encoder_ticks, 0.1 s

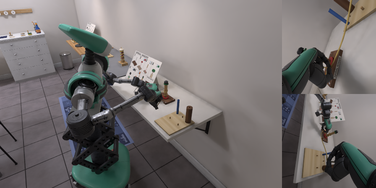R joints 78 90 -64 123 120 -53 -66, 444 -242 213, 40 8 -91, 9 99 12, 0, tips 18 40 107, 19 53 109, 7 45 63, -10 43 56, -22 42 51. L joints 19 37 -36 127 -7 -67 26, 503 140 49, 43 23 -87, -87 38 -33, 0, tips 17 -38 107, 19 -52 108, 7 -45 63, -10 -43 56, -22 -41 51. Torso joints 231. Base. Camera 299 -1115 840, 5 85 -52, 100 -8 -4
2935,3073,1323,3443,3408,1450,1291,0,18,40,107,19,53,109,7,45,63,-10,43,56,-22,42,51,2259,2473,1633,3492,1971,1289,2345,0,17,-38,107,19,-52,108,7,-45,63,-10,-43,56,-22,-41,51,231,0,0,2048

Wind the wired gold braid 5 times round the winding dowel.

2870,3111,1273,3401,3465,1460,1160,0,19,52,99,21,41,101,7,45,63,-10,43,56,-21,41,52,2279,2404,1600,3436,1905,1294,2366,0,19,-47,102,21,-43,103,7,-45,63,-10,-43,56,-21,-41,51,231,0,0,2048
